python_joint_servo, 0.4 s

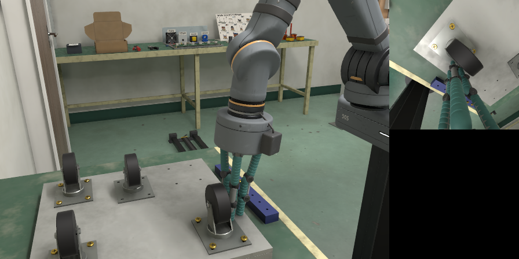R joints -31 23 28 124 -9 25 -85, 527 123 826, 11 0 -99, 99 -1 11, 19. Torso joints 695. Base. Camera 754 651 1215, -26 -90 -36, -96 29 -2
arm.servo_j([-0.543, 0.403, 0.486, 2.172, -0.158, 0.438, -1.485])
arm.gripper.move(0.019)
torso.move(0.695)
base.move(0.000, 0.000, 0.000)

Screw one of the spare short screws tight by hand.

arm.servo_j([-0.330, 0.198, 0.484, 2.174, 0.067, 0.469, -2.500])
